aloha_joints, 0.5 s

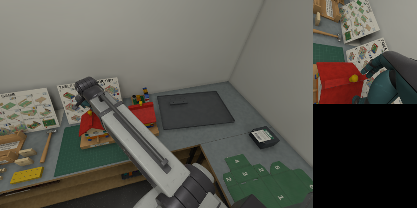R joints -9 100 58 2 -64 -17, 673 113 321, 2 -15 -99, 92 39 -4, 49, tips 15 16 122, 24 80 123, 6 80 123, -9 31 79, -19 32 71. Torso joints 713. Base. Head -36 46. Camera 19 125 912, 56 -40 -72, -58 -81 0
[-0.161, 1.745, 0.058, 0.026, -1.123, -0.293, 0.53, 0.015, 0.016, 0.122, 0.024, 0.080, 0.123, 0.006, 0.080, 0.123, -0.009, 0.031, 0.079, -0.019, 0.032, 0.071, 0.713, 0.000, 0.000, 0.000, -0.622, 0.808]

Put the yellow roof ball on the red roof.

[-0.159, 1.798, 0.046, 0.026, -1.181, -0.293, 0.53, 0.015, 0.016, 0.122, 0.024, 0.079, 0.123, 0.006, 0.080, 0.123, -0.009, 0.031, 0.078, -0.018, 0.032, 0.071, 0.713, 0.000, 0.000, 0.000, -0.620, 0.809]
